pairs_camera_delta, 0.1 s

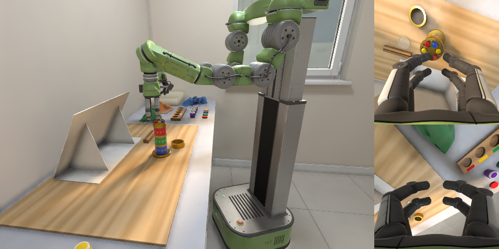R -169 -185 1278, 2 94 34, 75 -24 62, 22, tips 18 -19 130, 18 19 130, -18 19 130, -18 -19 131. L -143 -39 863, 1 92 40, 11 40 -91, 23, tips 19 20 147, 18 -19 147, -18 -19 146, -18 19 146. Base. Camera 1260, -2 -94 -34

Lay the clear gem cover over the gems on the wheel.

R: position x=+0 y=+0 z=+0 thumb thumb_x=+0 thumb_y=+0 thumb_z=+0 index index_x=+0 index_y=+0 index_z=+0 middle middle_x=+0 middle_y=+0 middle_z=+0 ring ring_x=+0 ring_y=+0 ring_z=+0 | L: position x=-18 y=-16 z=+20 rotation rx=-0.2 ry=+2.5 rz=+0.8 grip=+30 thumb thumb_x=+0 thumb_y=+17 thumb_z=+0 index index_x=+0 index_y=-17 index_z=+0 middle middle_x=+0 middle_y=-17 middle_z=+0 ring ring_x=+0 ring_y=+17 ring_z=+0 | base forward=+0 left=+0 turn_left=+0.0
